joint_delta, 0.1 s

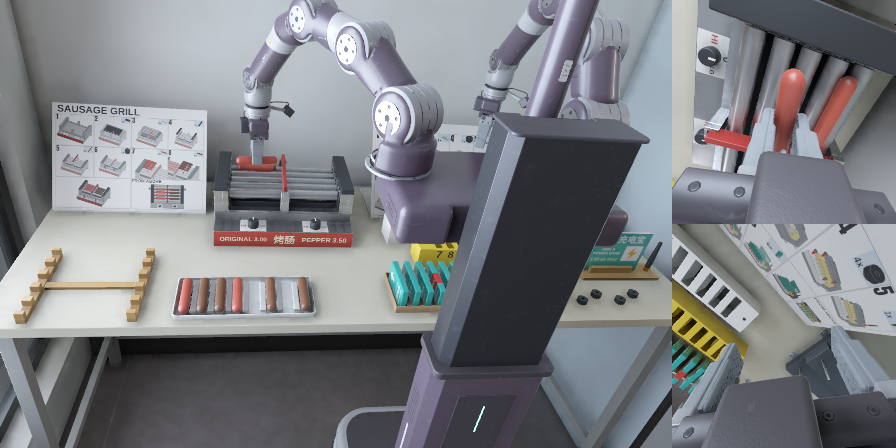R joints 0 30 25 85 0 39 -59, 494 -185 1101, 1 0 -100, 87 -50 1, 94. L joints 34 56 14 69 -1 41 64, 472 469 1014, -1 0 -100, 99 14 -1, 21. Torso joints 889. Base. Camera -786 457 1610, 83 -16 -53, -12 -99 10

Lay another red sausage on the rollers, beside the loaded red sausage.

R500499500501500500500500 L486553470433506540451497 B500500500
